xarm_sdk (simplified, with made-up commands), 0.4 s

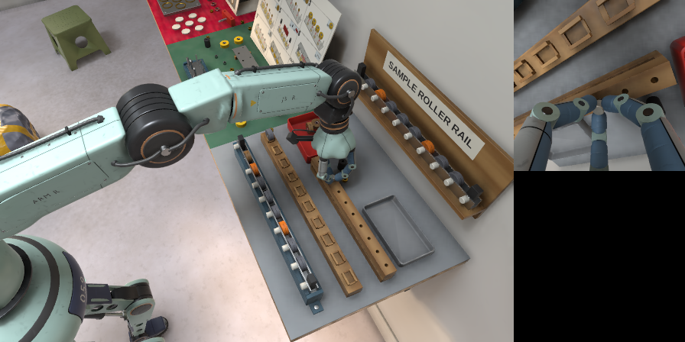R 686 -9 67, 0 -19 -98, 88 46 -9, 8, tips 0 -12 146, 9 6 146, -11 6 146. Base. Camera 363 -402 778, 19 55 -81, 92 -39 -5
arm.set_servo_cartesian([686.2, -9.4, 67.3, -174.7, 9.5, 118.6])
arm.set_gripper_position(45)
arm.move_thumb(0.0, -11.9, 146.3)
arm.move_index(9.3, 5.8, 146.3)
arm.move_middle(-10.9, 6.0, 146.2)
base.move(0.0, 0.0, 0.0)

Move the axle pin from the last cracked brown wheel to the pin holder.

arm.set_servo_cartesian([686.2, -9.3, 64.2, -174.7, 9.5, 118.6])
arm.set_gripper_position(74)
arm.move_thumb(0.0, -15.2, 146.5)
arm.move_index(12.6, 8.0, 146.4)
arm.move_middle(-14.4, 7.3, 146.4)
